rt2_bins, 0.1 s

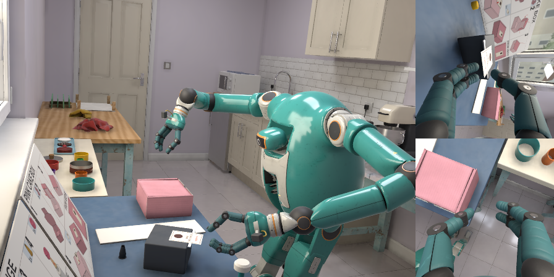R 507 -211 176, 42 20 -88, 43 -90 0, 39, tips 0 -28 145, 12 28 146, -12 28 146. L 507 382 89, 86 -41 -31, 21 -27 94, 20, tips 0 19 145, 12 -18 146, -12 -18 146. Base. Camera 894 1283 560, -35 -91 -21, -94 34 9

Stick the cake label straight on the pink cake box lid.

0 128 128 128 128 128 128 171 128 128 128 128 128 128 128 128 128 132 127 126 121 132 130 214 128 128 128 128 128 128 128 128 128 128 128 128
